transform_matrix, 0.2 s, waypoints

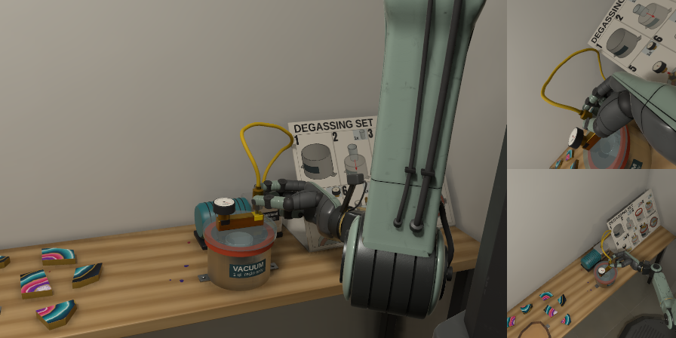R 506 -126 170, 67 74 -3, 74 -67 -10, 14, tips 17 33 149, 33 64 150, 6 67 150, -13 51 67. Camera -235 414 578, 77 -53 -36, -56 -83 3
matrix: 0.091 0.736 0.671 0.506 -0.047 -0.670 0.741 -0.126 0.995 -0.099 -0.026 0.170; gripper: 0.014; thumb: 0.017 0.033 0.149; index: 0.033 0.064 0.150; middle: 0.006 0.067 0.150; ring: -0.013 0.051 0.067

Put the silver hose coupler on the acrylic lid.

matrix: 0.092 0.737 0.669 0.506 -0.043 -0.668 0.743 -0.126 0.995 -0.097 -0.030 0.170; gripper: 0.000; thumb: 0.024 0.073 0.133; index: 0.026 0.044 0.140; middle: 0.006 0.050 0.140; ring: -0.013 0.051 0.068
